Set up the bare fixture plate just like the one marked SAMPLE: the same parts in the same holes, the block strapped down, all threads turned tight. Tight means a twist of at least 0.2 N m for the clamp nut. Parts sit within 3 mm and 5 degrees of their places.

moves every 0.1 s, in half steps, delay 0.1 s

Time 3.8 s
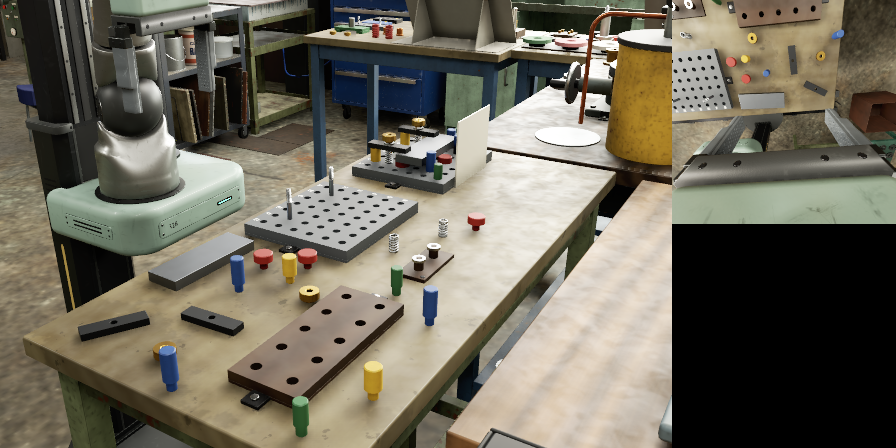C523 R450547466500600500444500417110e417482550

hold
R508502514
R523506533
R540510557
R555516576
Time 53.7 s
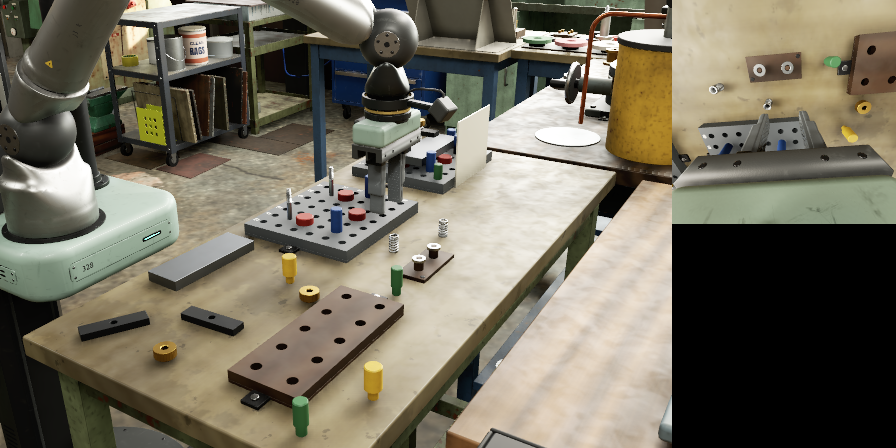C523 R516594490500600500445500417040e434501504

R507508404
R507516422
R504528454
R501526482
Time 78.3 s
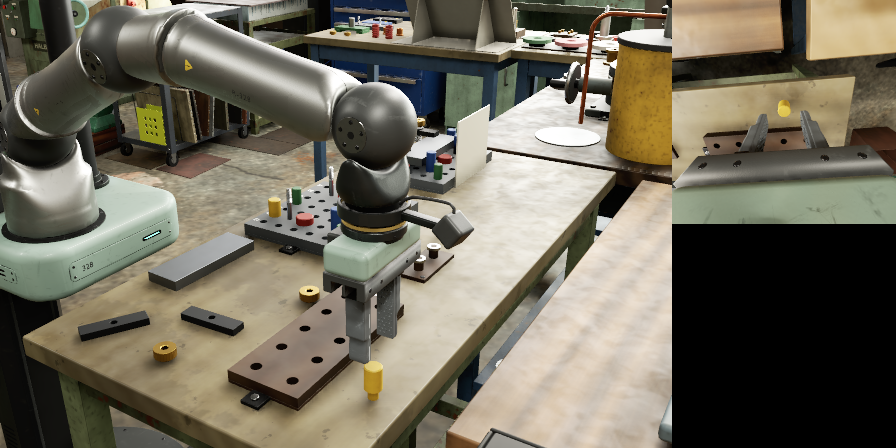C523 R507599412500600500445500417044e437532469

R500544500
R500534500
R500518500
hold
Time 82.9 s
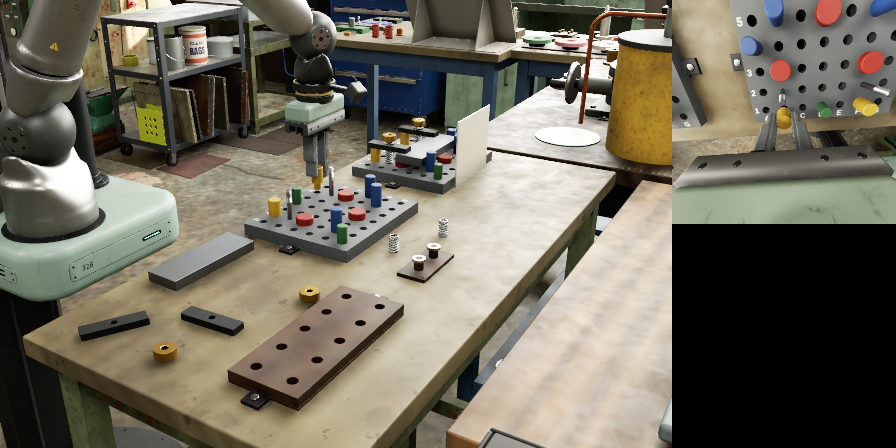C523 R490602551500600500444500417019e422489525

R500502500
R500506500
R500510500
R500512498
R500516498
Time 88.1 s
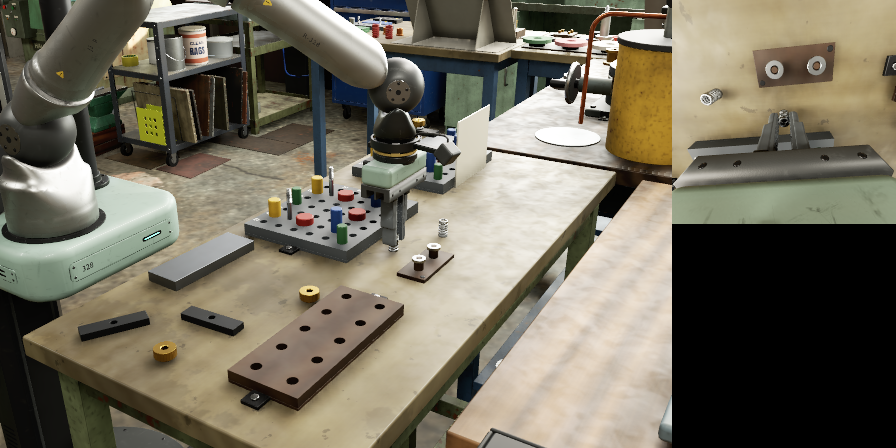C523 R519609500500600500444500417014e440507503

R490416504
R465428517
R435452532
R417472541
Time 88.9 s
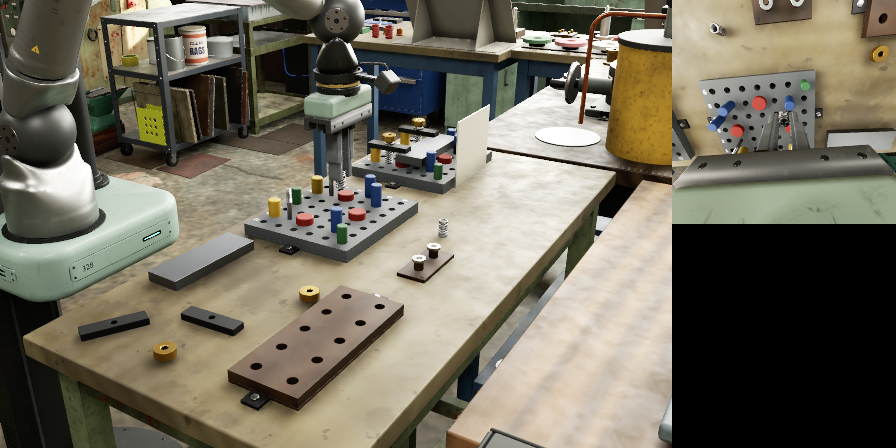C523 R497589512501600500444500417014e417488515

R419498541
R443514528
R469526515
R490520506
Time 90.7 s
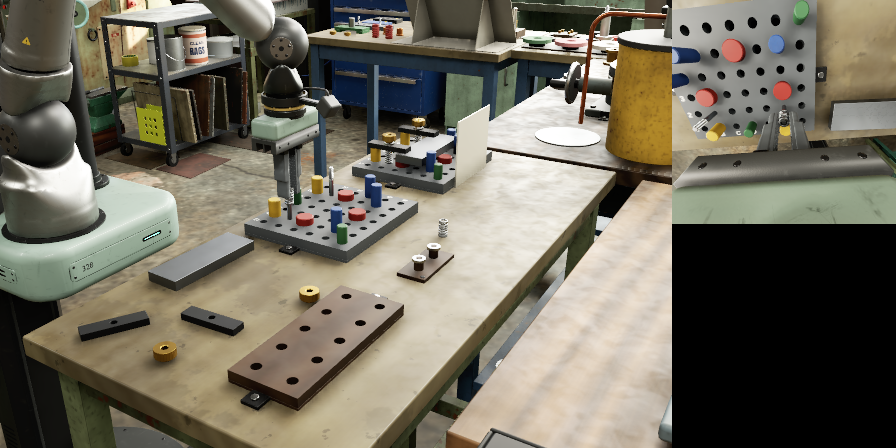C523 R479601522500600500444500417014e409484521

R500530500
R500516500
hold
hold
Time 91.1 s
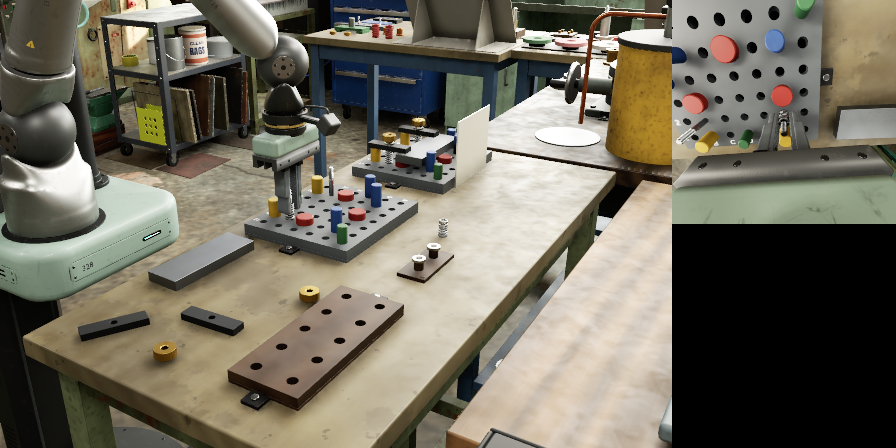C523 R479606521500600500444500417014e413486518

R500502500500500500516
hold
hold
hold
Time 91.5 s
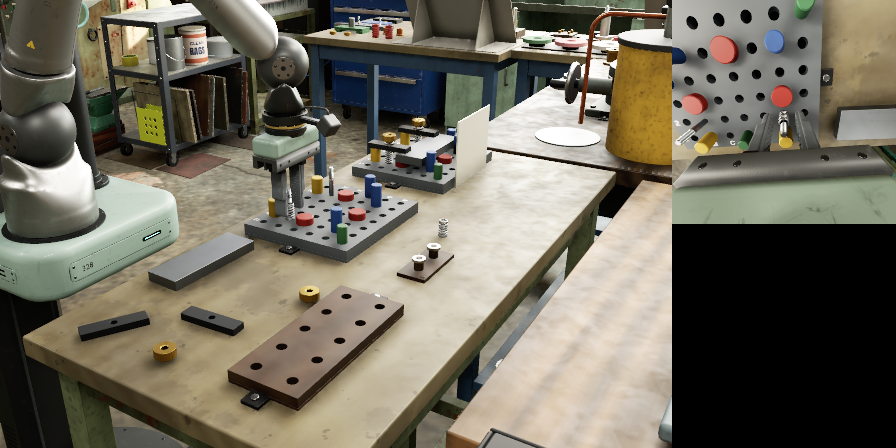C523 R479607521500600500444500417030e413486517

R500496500
R500478500
R502456500
R518438499
R538434497
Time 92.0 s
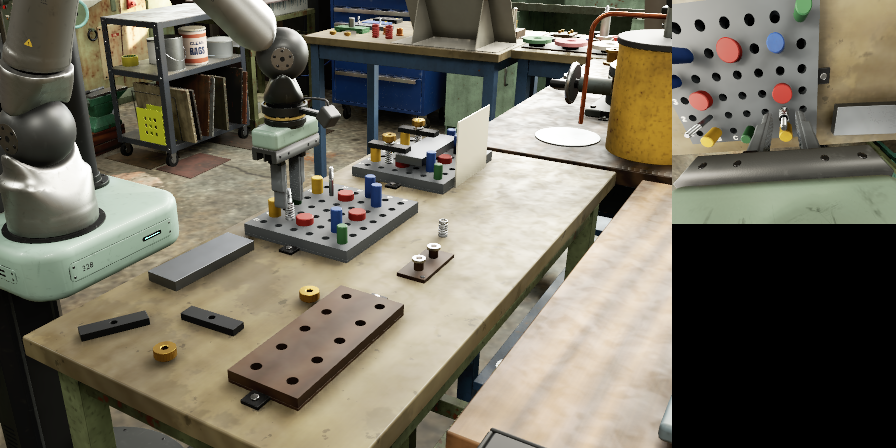C523 R479602521500600500444500417030e410485519

R566460492
R590492489500500500508
R602510486
R600512490
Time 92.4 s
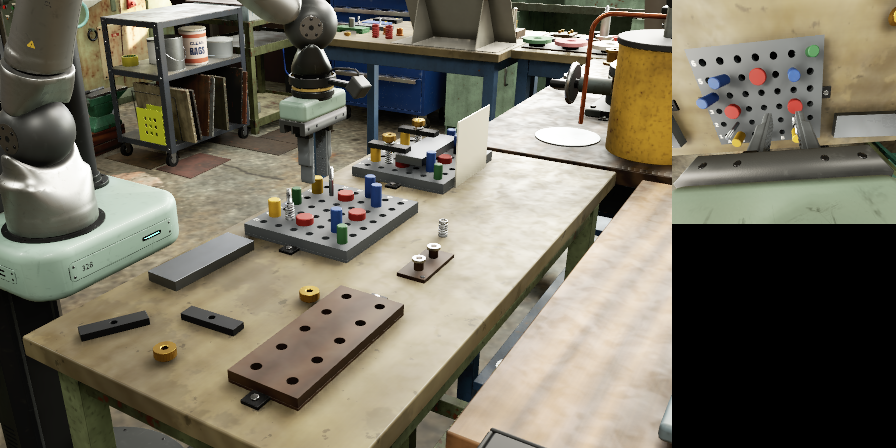C523 R493593520500600500444500417035e416487517

R598512490
R600512488
R600510488500498500500
R600510488
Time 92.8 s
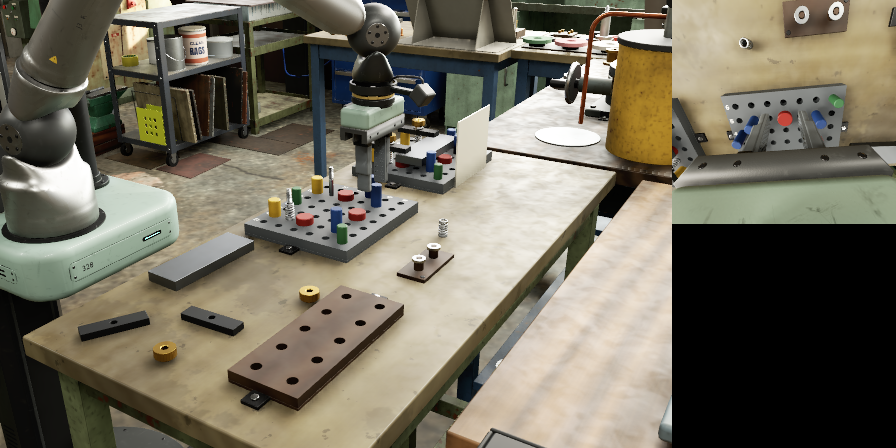C523 R515595517500600500444500417038e433498512

R594514489
R586520491
R560528494
R530532497
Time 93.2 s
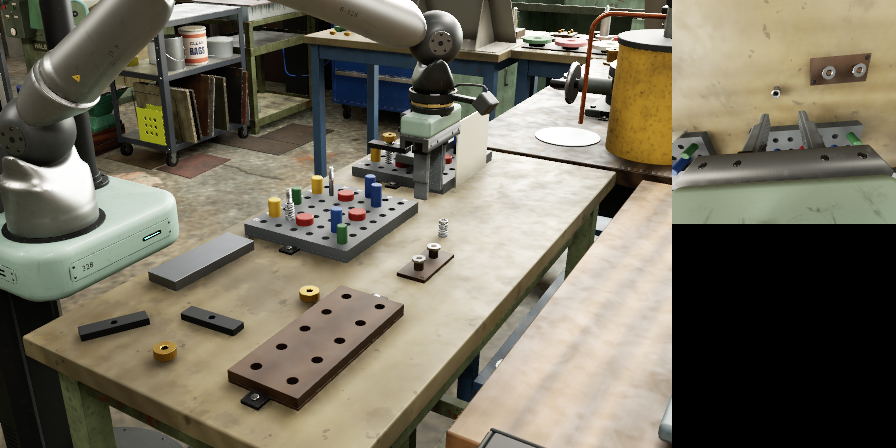C523 R536598514499600500444500417038e450513510

R510520498
R504508500
hold
hold
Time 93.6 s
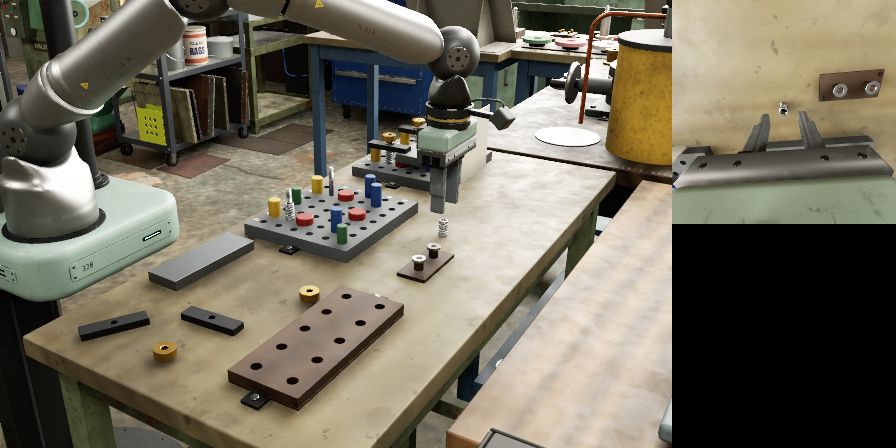C523 R540603513500600500444500417038e454518510

R500518500
R500538500
R500542500e508514492
R498532500e506512492
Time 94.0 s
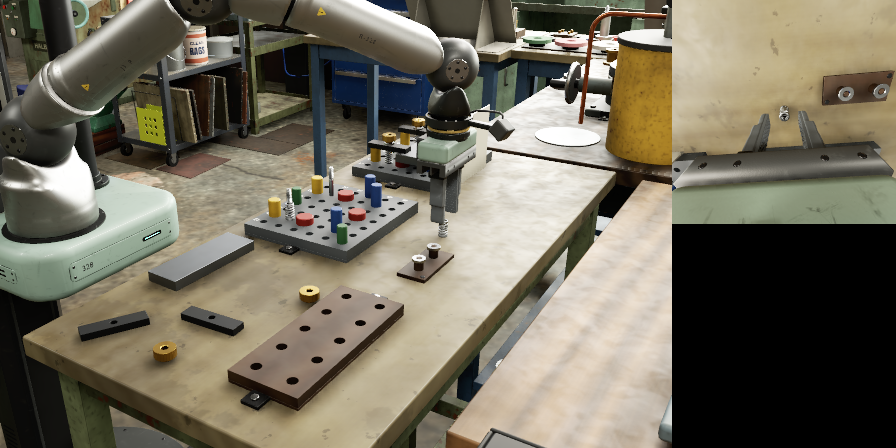C523 R540608513500600500444500417038e454519510

R500516500e502506496
R500504500
hold
R500500500500502500462
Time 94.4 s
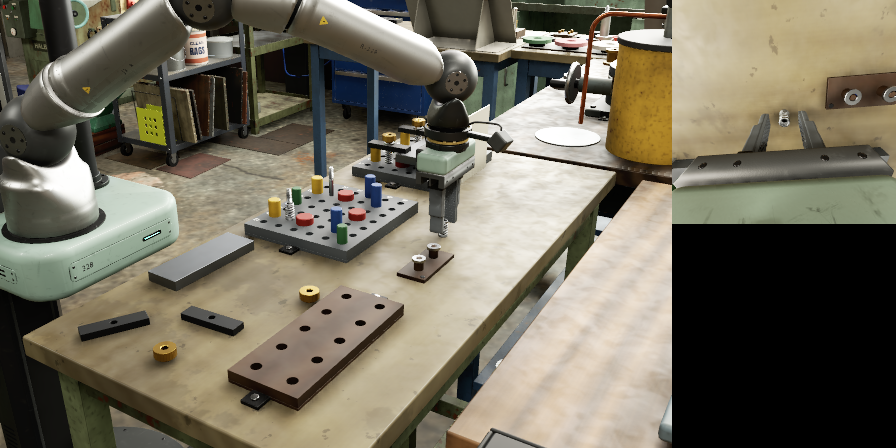C523 R540611513500600500445500417038e455521509

hold
hold
hold
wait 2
R500474500
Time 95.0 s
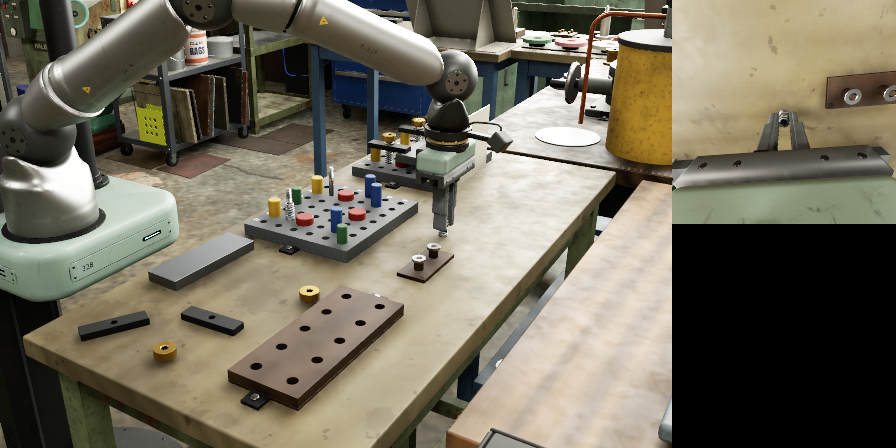C523 R540611513500600500444500417014e455521509

R496448502
R479430515
R459428529
R436442546
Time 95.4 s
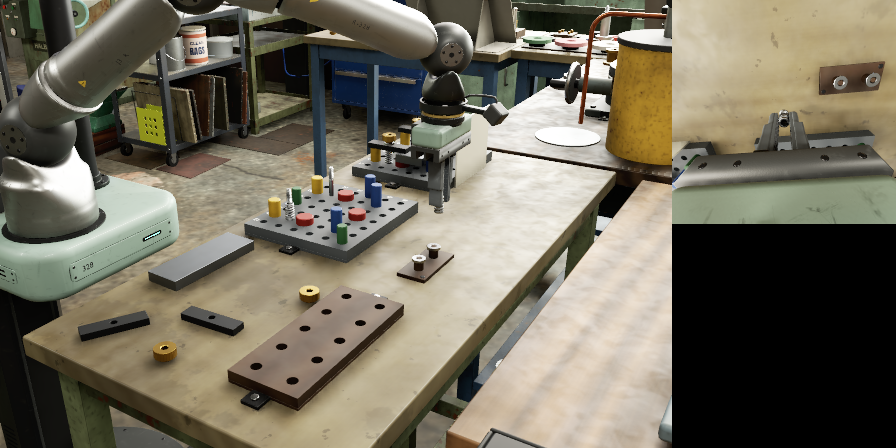C523 R537599516500600500444500417014e452516510

R420466557
R414476563
R414476563
R412476563
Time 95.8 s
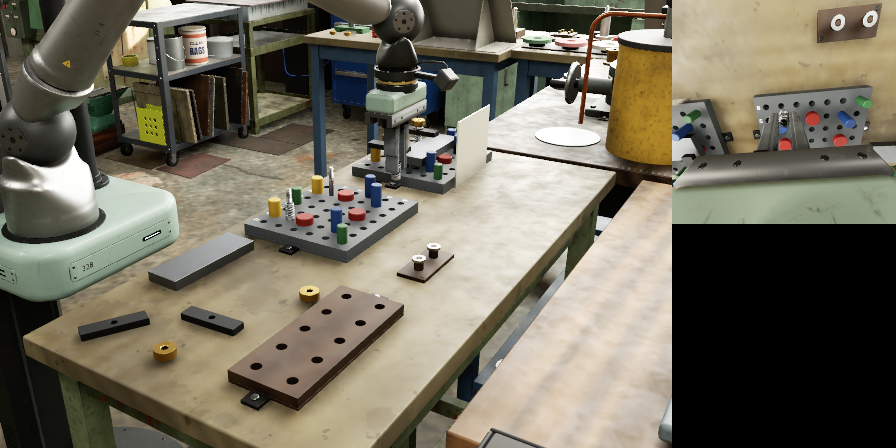C523 R520591529500600500444500417014e438501516

R414476561
R416482561e437462522
R424492557e447470518
R449514536
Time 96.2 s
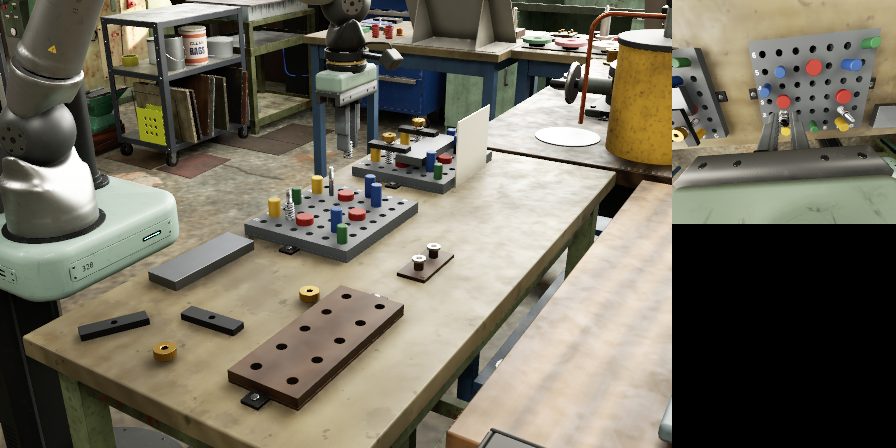C523 R501587543500600500444500417014e423490522

R477532519
R492526506
hold
hold
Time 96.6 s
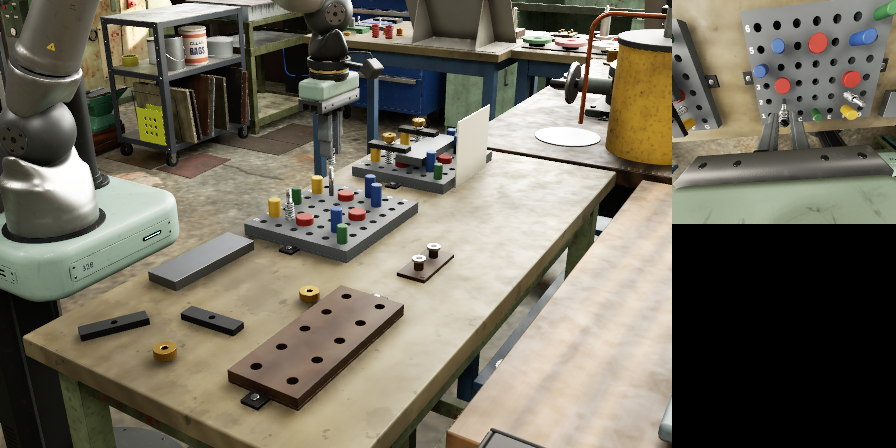C523 R496592547500600500444500417014e420489524

hold
R502504498
R502508498
R500510500
R500512500
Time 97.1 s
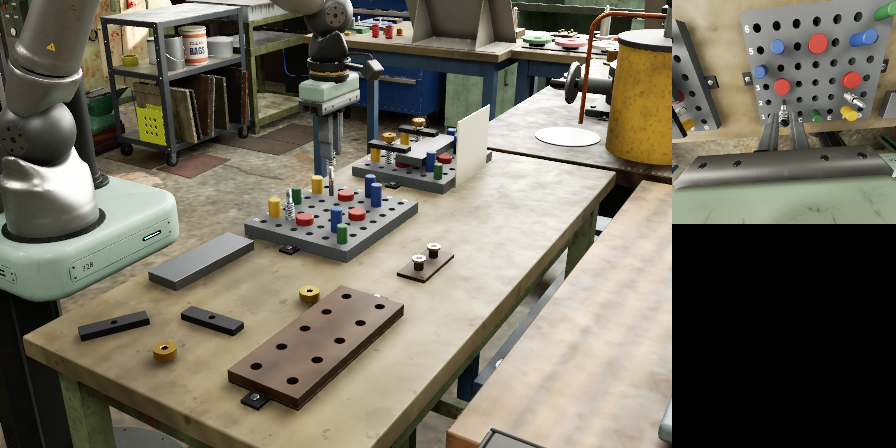C523 R496592546500600500444500417014e421489524

R500520500
R500530500
R500540500
R500546500
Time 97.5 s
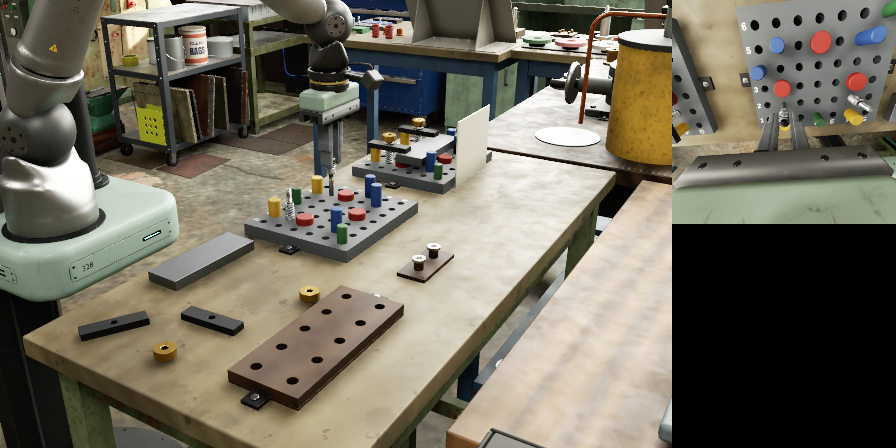C523 R496597546500600500444500417014e423490523

R500542500
R500532500
R500516500
hold
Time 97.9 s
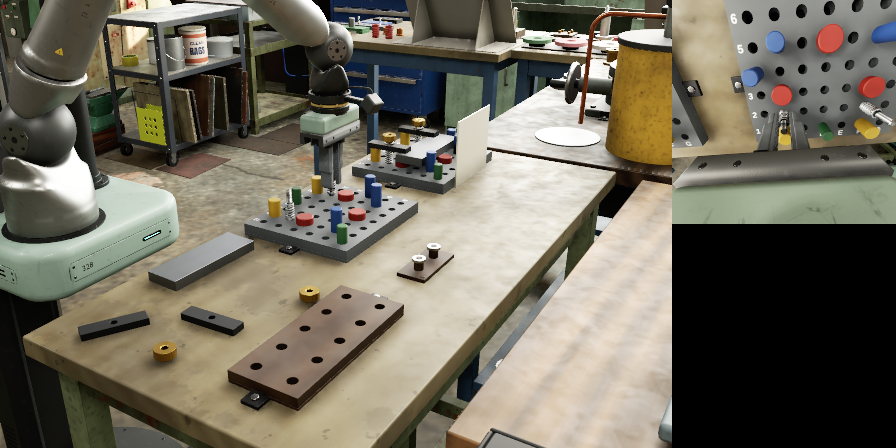C523 R496606546500600500444500417014e428493523

hold
R500502500500500500517
hold
hold
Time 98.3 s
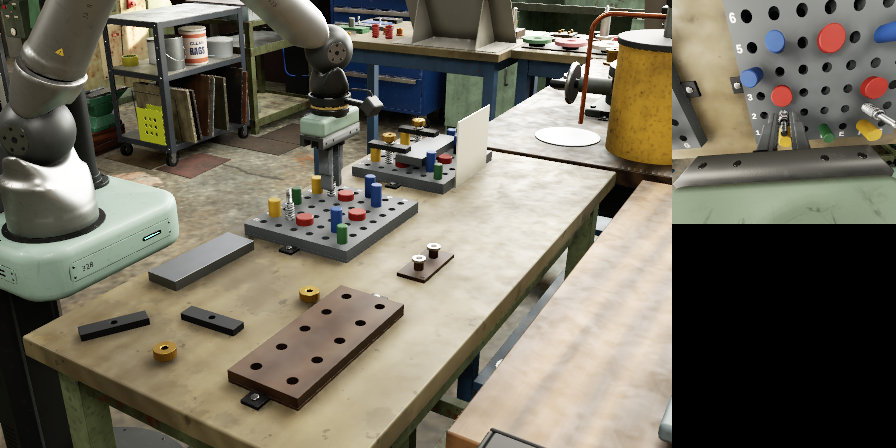C523 R496606546500600500444500417028e428493523

hold
R500486500
R500462500
R498434496500496500500
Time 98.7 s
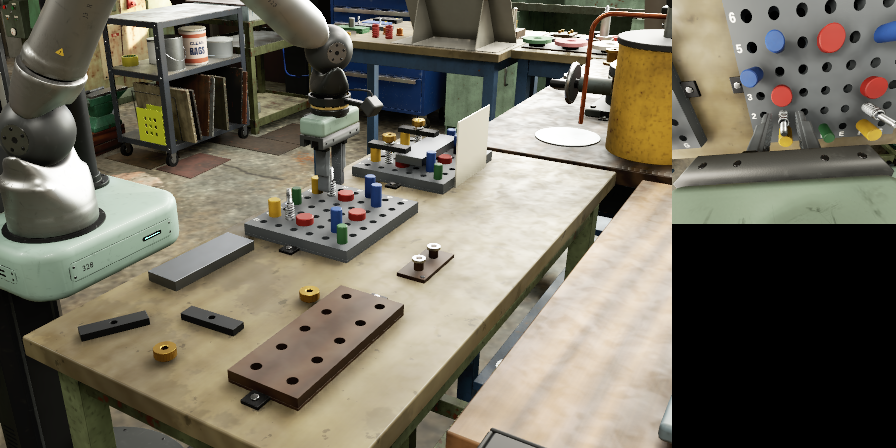C523 R496605546500600500444500417031e428492523

R492412490500492500500
R475426469500476500500
R452466440500452500500
R435498420500438500540
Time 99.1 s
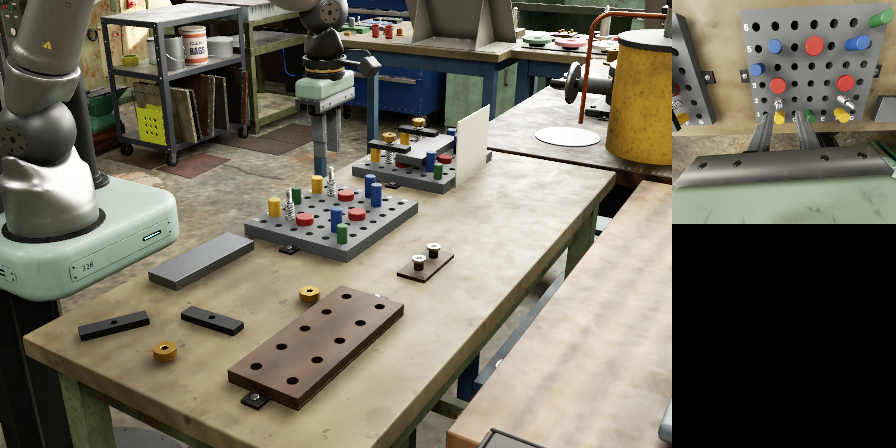C523 R493589543500600500452500412031e416487524

R431510418500434500540
R431514418500434502540
R431516416500434502517
R431516416498432500500
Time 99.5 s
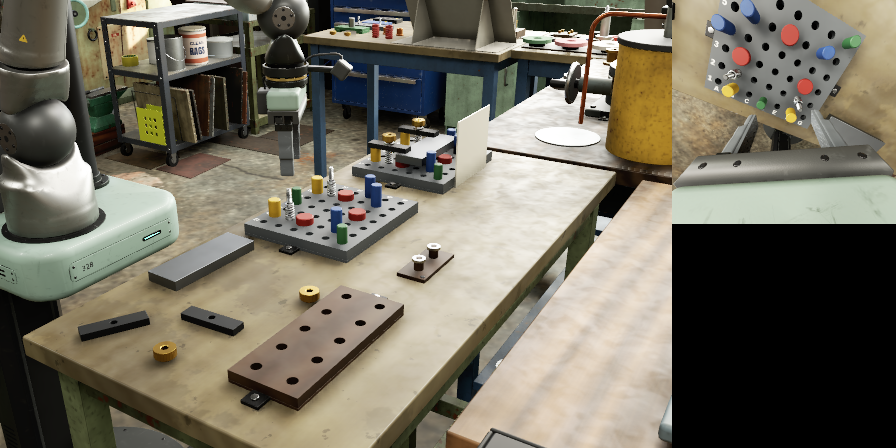C523 R478590526500600500499500400072e402482523

R429514416498432500500
R431514416500434500500
R431514416500434500500
R435520422498436502500
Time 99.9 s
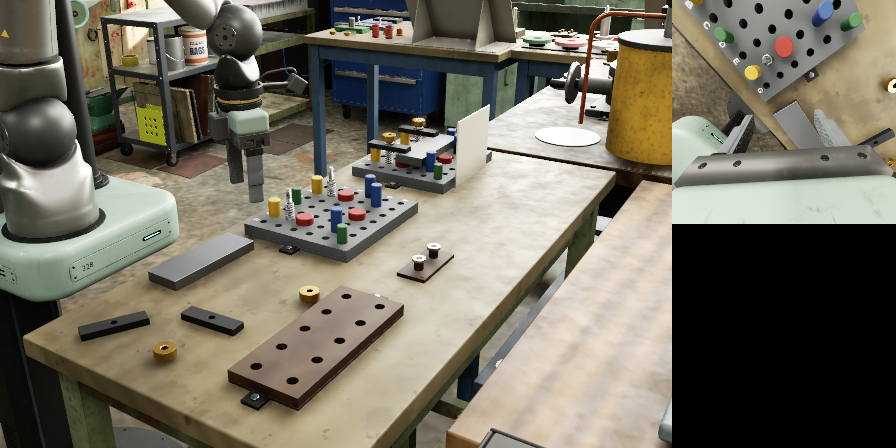C523 R462594507501600501548500412081e393480526

R444532434498444502500
R460542451498462500500
R481546477500482500500
R496538494500494500500
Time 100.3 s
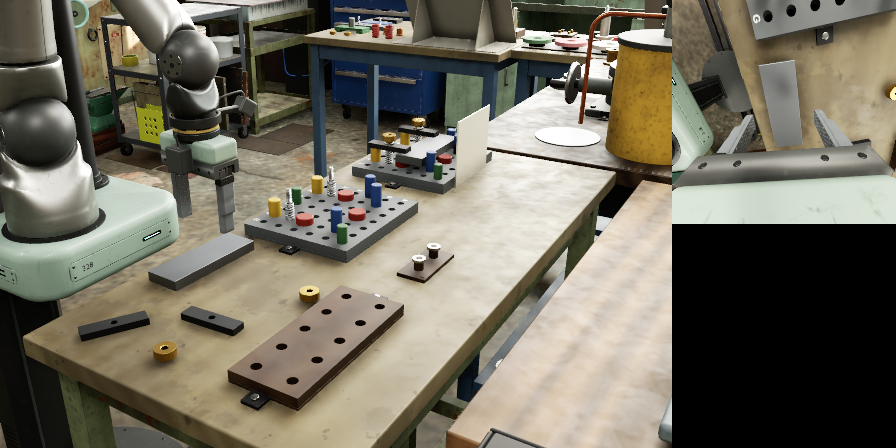C523 R450601493500600500578500438081e391480524

R500518498498498500500
hold
hold
hold
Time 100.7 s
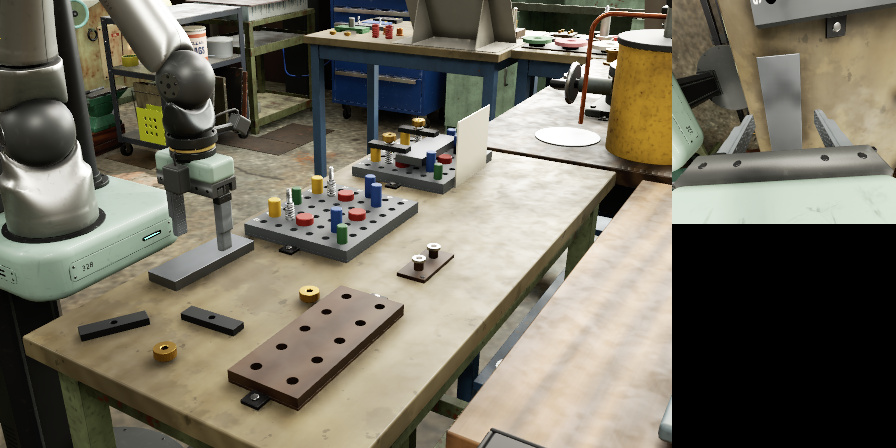C523 R449605492500600500580500440081e394481520

R500520502
R500540502
R500542500
R498532500
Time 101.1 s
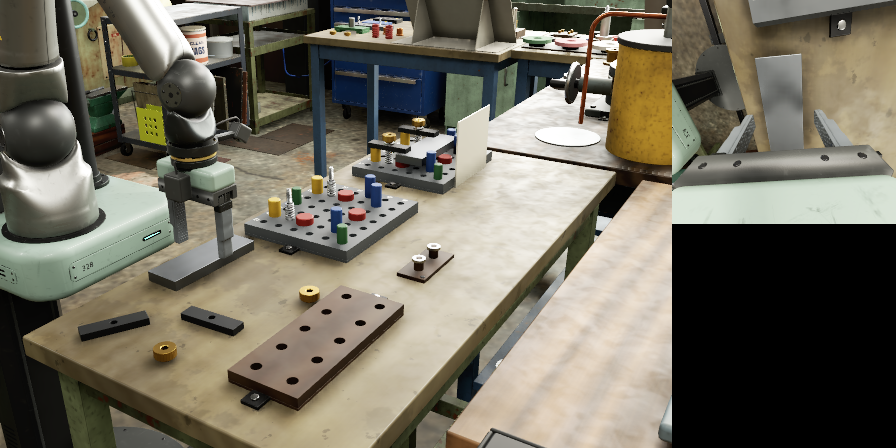C523 R449610492500600500580500440081e396482517

R500518500
hold
hold
R500500500500500500460
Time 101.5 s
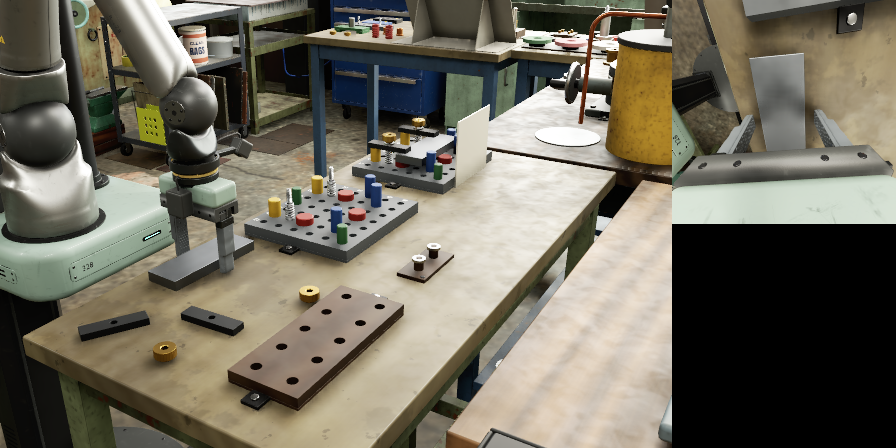C523 R449614492500600500580500440081e399483513

R500500500500500500460
R500500500500500500460
R500500500500500500490
R500500500500500500490
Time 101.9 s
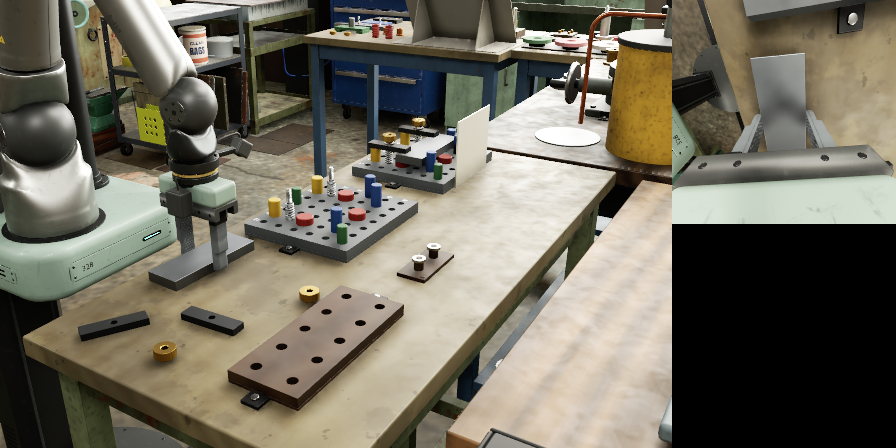C523 R449614492500600500580500440056e399483513

R500500500500500500490
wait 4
R500478500
R500452500
R504420500
R510400506
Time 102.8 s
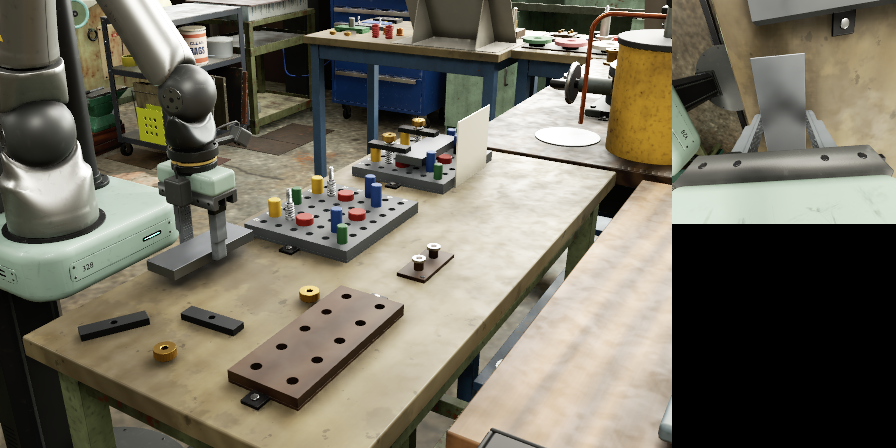C523 R449608493500600500580500440056e396482517

R533414523
R560444542500498500500
R576468553500496500500
R580478559
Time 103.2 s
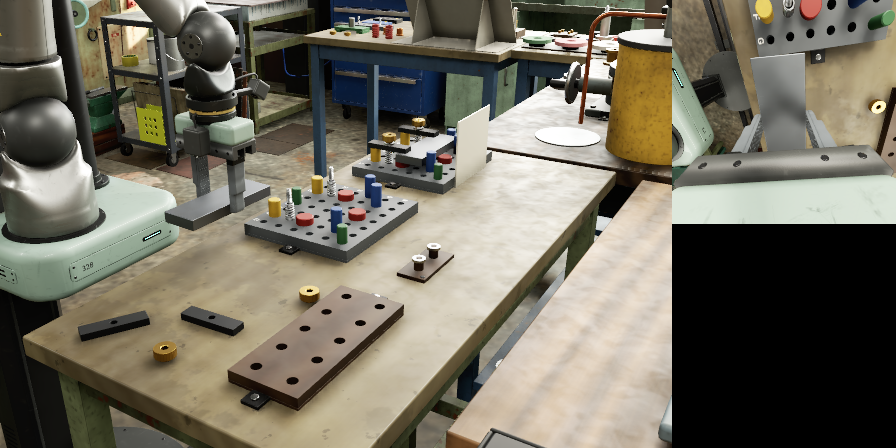C523 R458593499500600500581500441056e391480526

R580482559500498498500
R582482559
R582482559500498500500e553516466
R580484559500496500500e559520468
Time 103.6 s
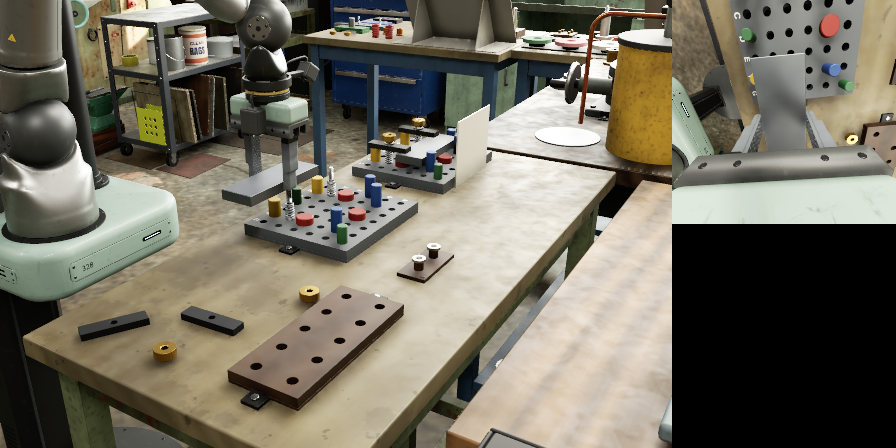C523 R477590512500600500581500442056e400482521

R580484559e561522478
R576486559e562524488
R562506546500498498500e558526490
R541528531e552526490
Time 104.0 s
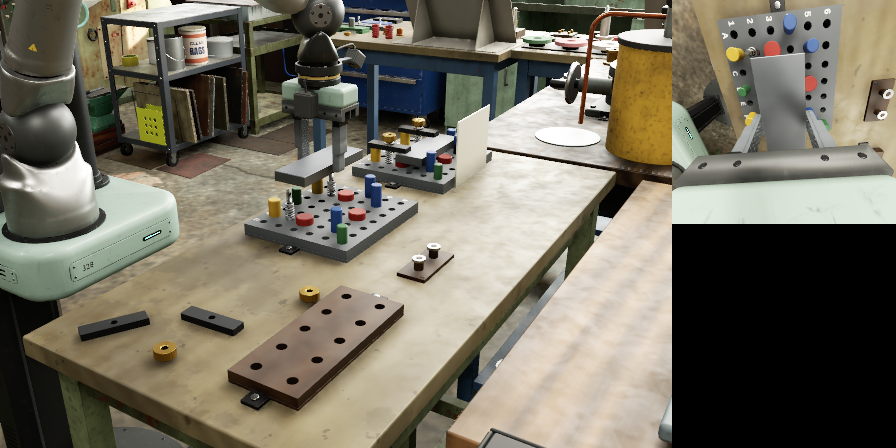C523 R494589524500600500582500443056e413487515

R521538515e538520493
R504536504e526512495
R498520500e512506498
Re502502500
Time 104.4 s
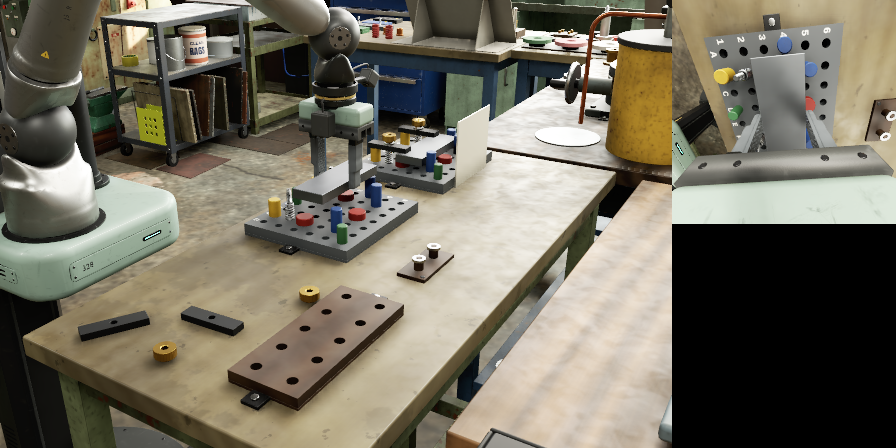C523 R498598527500600500583500444056e422491512

hold
hold
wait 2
R498492498
hold
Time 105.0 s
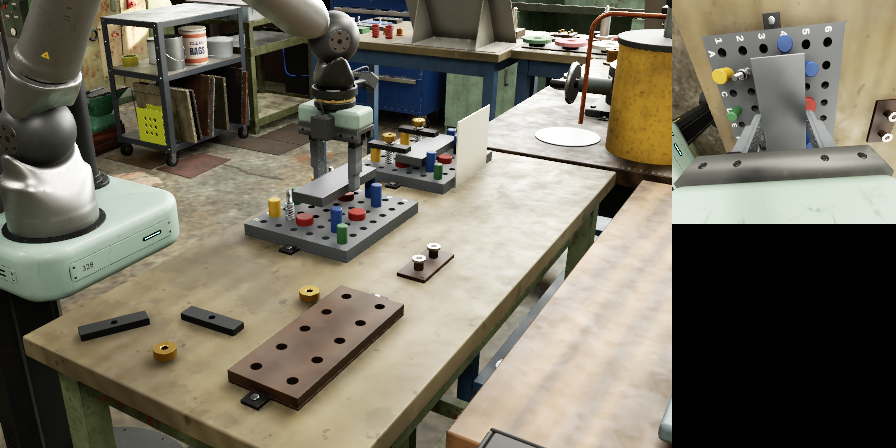C523 R498598527500600500583500444056e423492512

hold
hold
R500498500
R500506500
R500514500
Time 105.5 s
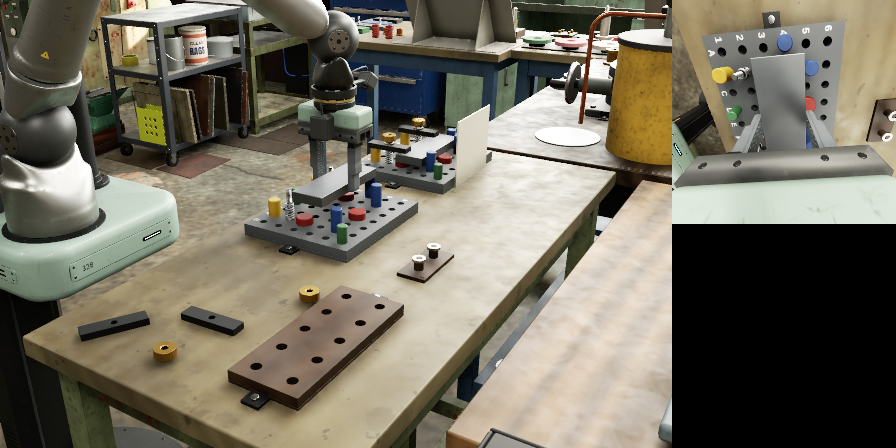C523 R498599527500600500583500444056e423492512

R500518500
R500520500
R498518500
R500510502
